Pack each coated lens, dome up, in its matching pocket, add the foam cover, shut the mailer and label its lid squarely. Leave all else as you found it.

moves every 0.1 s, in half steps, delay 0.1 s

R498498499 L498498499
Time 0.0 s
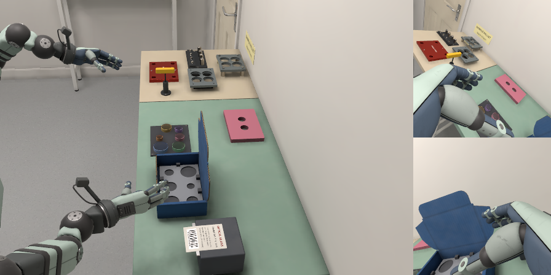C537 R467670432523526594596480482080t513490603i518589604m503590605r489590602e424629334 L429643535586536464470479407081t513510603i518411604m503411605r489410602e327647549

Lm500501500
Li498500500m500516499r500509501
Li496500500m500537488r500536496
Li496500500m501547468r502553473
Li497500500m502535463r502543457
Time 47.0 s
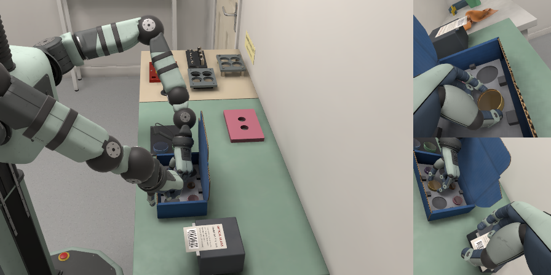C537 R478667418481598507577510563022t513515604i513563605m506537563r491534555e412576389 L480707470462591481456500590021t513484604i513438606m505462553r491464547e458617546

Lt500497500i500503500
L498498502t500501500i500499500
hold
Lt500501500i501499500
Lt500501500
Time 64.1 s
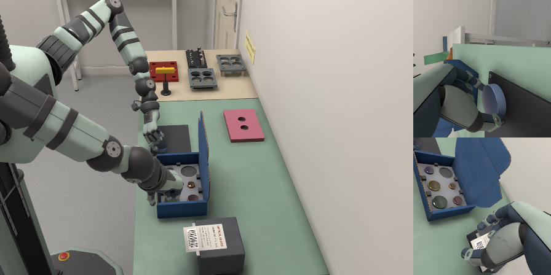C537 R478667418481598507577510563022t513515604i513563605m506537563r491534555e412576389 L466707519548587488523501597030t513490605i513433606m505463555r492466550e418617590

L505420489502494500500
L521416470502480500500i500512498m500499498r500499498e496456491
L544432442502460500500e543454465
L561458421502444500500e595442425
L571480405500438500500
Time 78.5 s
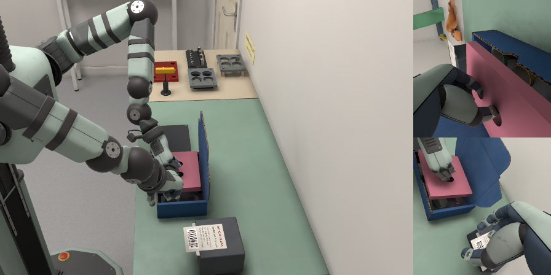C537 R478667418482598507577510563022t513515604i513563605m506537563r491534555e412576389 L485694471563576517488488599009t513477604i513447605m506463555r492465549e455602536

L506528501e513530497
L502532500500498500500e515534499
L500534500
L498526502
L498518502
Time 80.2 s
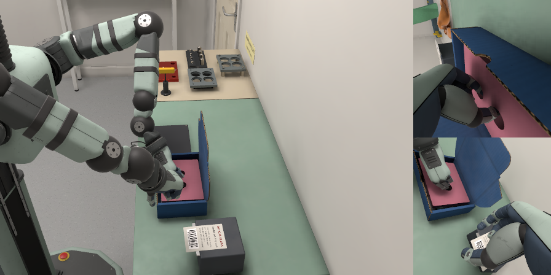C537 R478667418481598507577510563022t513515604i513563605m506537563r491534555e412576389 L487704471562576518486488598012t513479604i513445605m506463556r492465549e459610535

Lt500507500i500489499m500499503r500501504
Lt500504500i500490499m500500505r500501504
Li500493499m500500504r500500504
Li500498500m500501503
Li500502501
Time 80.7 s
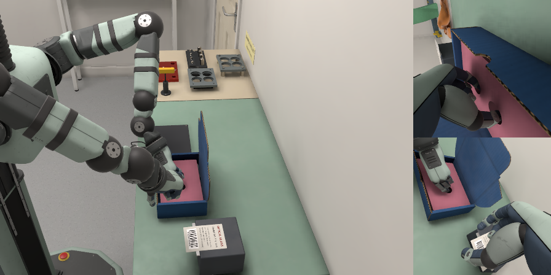C537 R478667418481598507577510563022t513515604i513563605m506537563r491534555e412576389 L487704471562576518486488598024t513485604i513432605m506463561r492466555e459610535

Li500504501
L498496502m500500501
L498484502
L500466502
L498444510500502500500
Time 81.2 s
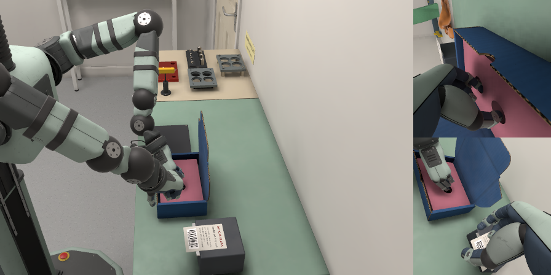C537 R478667418481598507577510563022t513515604i513563605m506537563r491534555e412576389 L487701471562576518486488598022t513485604i513436606m506464562r492466555e458607536

L501432523498504500500
L503444558498512500500e462478596
L507462594497518497500
L512476620495522497500
L512482628495526497500
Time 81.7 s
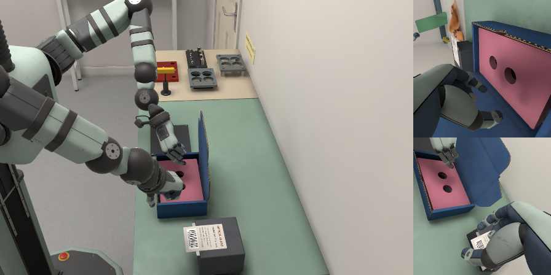C537 R478667417481598507577510563022t513515604i513563605m506537563r491534555e412576389 L489688489565576509498490600022t513485604i513436606m506464562r492466555e445603563

L514486626495528497500
L519484623493530494500e398554606
L528484619491538494500
L539484616491546496500
L552484612493542496500
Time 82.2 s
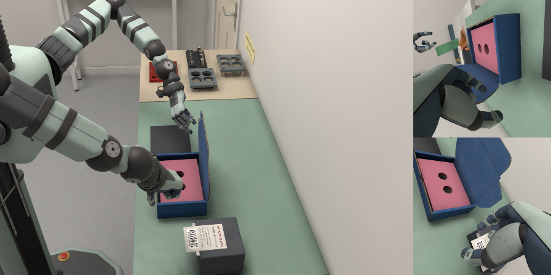C537 R478667418482598507577510563022t513515604i513563605m506537563r491534555e412576389 L495684520566573481530498595022t513485604i513436606m506464562r492466555e422615588

L560484608495532497500
L560486600497522497500
L554490586498516498500e545498471
L539492562500510500500e543500471
L522494538500506500500e532504478
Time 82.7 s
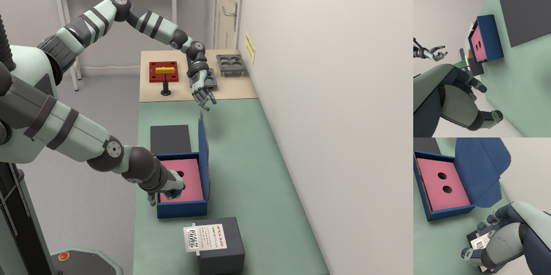C537 R478667418481598507577510563022t513515604i513563605m506537563r491534555e412576389 L510682545562571465549501587022t513485604i513436606m506464562r492466555e430615583

L509496516e517506489
Le507506497
hold
hold
hold
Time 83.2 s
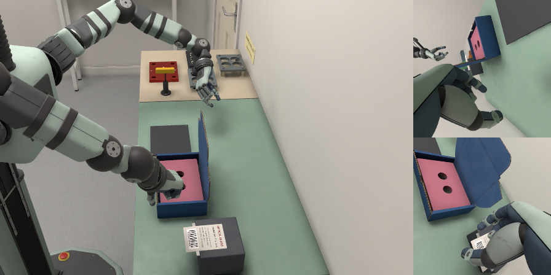C537 R478667418481598507577510563022t513515604i513563605m506537563r491534555e412576389 L512681547561571465549501587022t513485604i513436606m506464562r492466555e431615582

hold
hold
L497496497
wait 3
B499496502
B497486507
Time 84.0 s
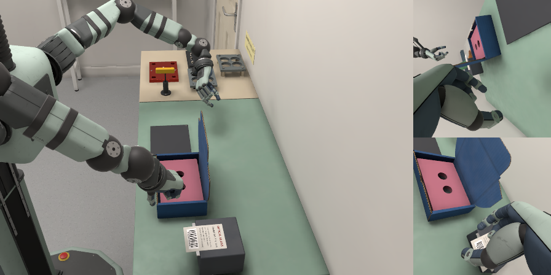C537 R478667418481598507577510563022t513515604i513563605m506537563r491534555e412576389 L511681547561570465549501587022t513485604i513436606m506464562r492466555e431615582

B494471513
B492457519
B490447524
B489443526
B489444525
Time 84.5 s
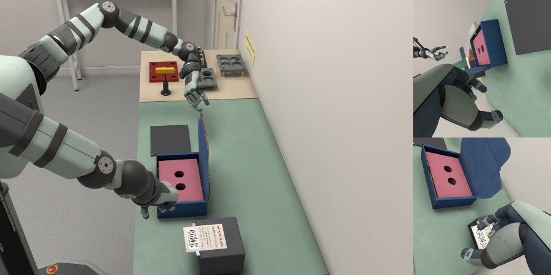C537 R474667403481598506572510569022t513515604i513563605m506537563r491534555e411576370 L498681535564571469543500590022t513485604i513436606m506464562r492466555e415615564

B491451522
L501506509500500500500 B493461518
B496476512
B498491505
hold
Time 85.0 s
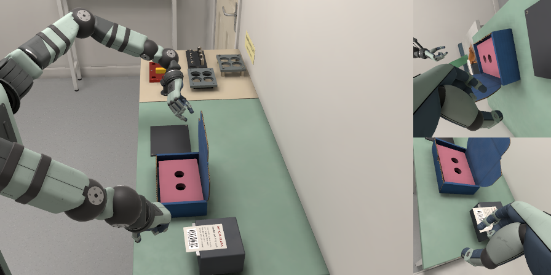C537 R473667392481598505568510573022t513515604i513563605m506537563r491534555e411576357 L489681525566571474538500593022t513485604i513436606m506464562r492466555e405615550

hold
hold
L496494494
hold
hold
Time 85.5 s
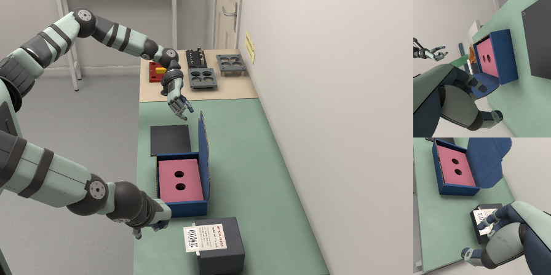C537 R473667394481598505568510572022t513515604i513563605m506537563r491534555e411576357 L489681526566570473538500593022t513485604i513436606m506464562r492466555e405615550

hold
hold
R501500509500494494500 L493492489
R505500517500484487500 L490484471
R512502530501468475500 L483472447e491468495
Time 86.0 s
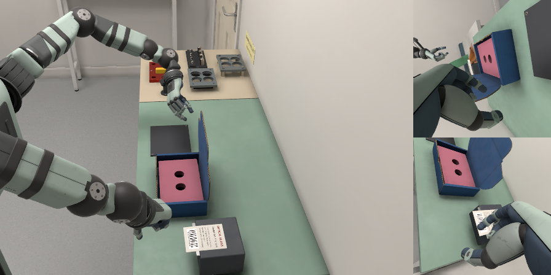C537 R474667396485599504565507576022t513515604i513563605m506537563r491534555e411576357 L488680524566570473538500593022t513485604i513436606m506464562r492466555e404613550

R519504546500456464500 L483466430
R524506556501446456500 L502474426
R525508560503440452500 L520488433
R527510561502438449500 L529500455
R529510560502438449500 L527506480
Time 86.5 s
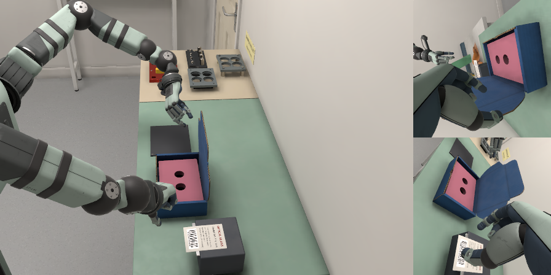C537 R482669411522597507518489598022t513515604i513563605m506537563r491534555e419581362 L491675507566571473538500593022t513485604i513436606m506464562r492466555e407608547

R527508559502436448500 L515504495
R525508558502436448500
R526508556502438449500
R531510556501440451500
R541516556502452460500
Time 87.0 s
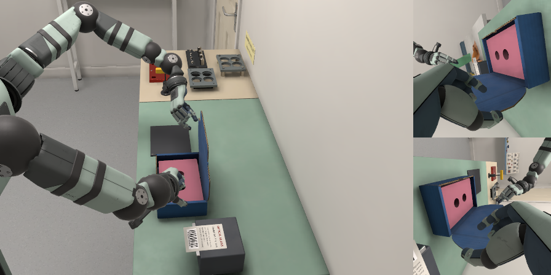C537 R491671428554579531457494590022t513515604i513563605m506537563r491534555e430592369 L493676507566570473538500593022t513485604i513436606m506464562r492466555e409609546

R549520552502466471500
R546518538501480485500
R533512521500492494500
R515506506
R500500500
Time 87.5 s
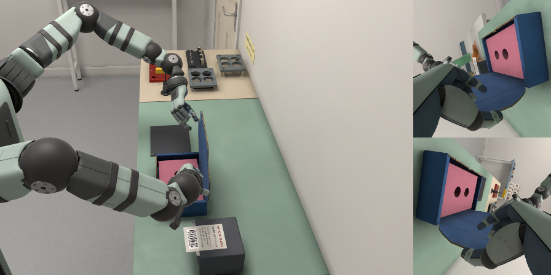C537 R502675437558571541442500581022t513515604i513563605m506537563r491534555e437605375 L493676507566571473538500593022t513485604i513436606m506464562r492466555e409609546

hold
hold
hold
hold
R498500495
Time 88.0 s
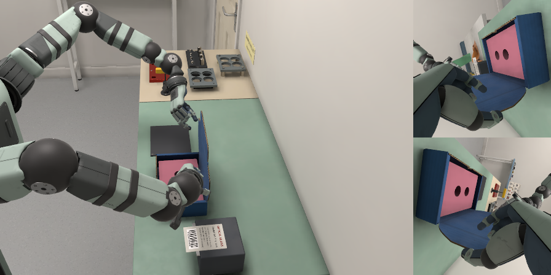C537 R502675437558571541442500581022t513515604i513563605m506537563r491534555e437605375 L493676507566571473538500593022t513485604i513436606m506464562r492466555e409609546

hold
R496498494
hold
hold
hold
L492504482501492503500t500503500i500497500
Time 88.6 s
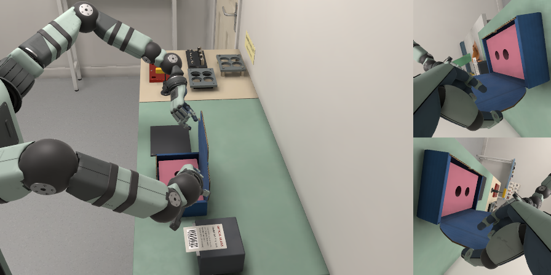C537 R502675437558571541442500581022t513515604i513563605m506537563r491534555e437605374 L493676507566570473538500593022t513485604i513436606m506464562r492466555e409609546

L487512461501484503500
L479522430500472504500
L471532406500462506500
L465540391501456509500
L464544389501454509500e541498470
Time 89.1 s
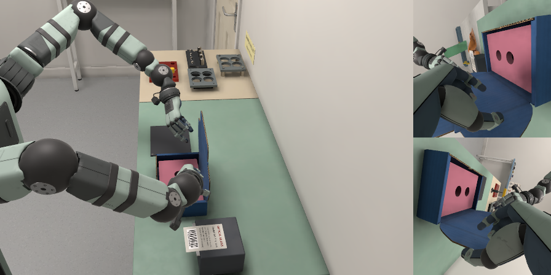C537 R501675437558571541442500581022t513515604i513563605m506537563r491534555e437605374 L489683492567574489515501599026t512488604i513434605m506464562r492466555e410606544

L476552402502460507500e558510457
L491556420500470504500
L503552446501484503500
L509540469500494500500
L507520488
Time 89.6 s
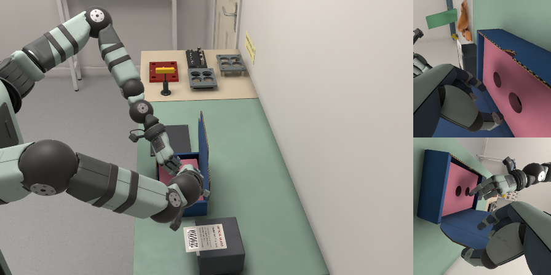C537 R502675437558571541442500581022t513515604i513563605m506537563r491534555e437605375 L486696471563577508488499599026t512488604i513434605m506464562r492466555e424610533

hold
hold
hold
L497506501
L497514503
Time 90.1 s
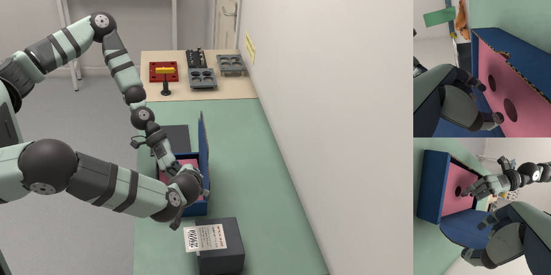C537 R501675437558571541442500581022t513515604i513563605m506537563r491534555e437605375 L486698470564577508488500599026t512488604i513434605m506464562r492466555e424611533

L497520503
L497518503
L499512504
L500506506
L502502505
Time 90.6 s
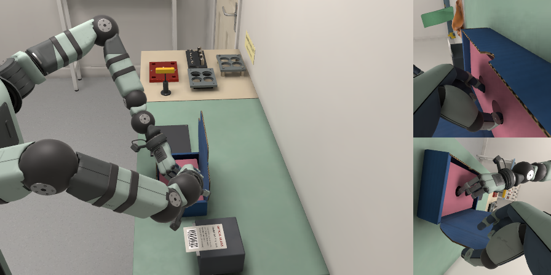C537 R502675437558571541442500581022t513515604i513563605m506537563r491534555e437605375 L486703472564577508488500599026t513488604i513434605m506464562r492466555e425614533

L502500505
L501498503
hold
hold
hold
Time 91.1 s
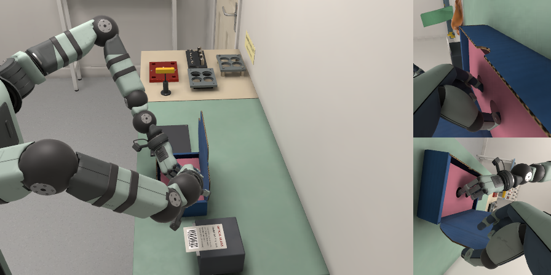C537 R502675437558571541442500581022t513515604i513563605m506537563r491534555e437605374 L487703473564577508488500599026t513488604i513434605m506464562r492466555e425614533

L497486497t500499500i500501500
L496470499t500494500i500505500m500500499
L494450511501506498500t500498500i500501500m499500500
L495434532501512498500t500498500i500502500
L493430566500526496500t500501500e433478554
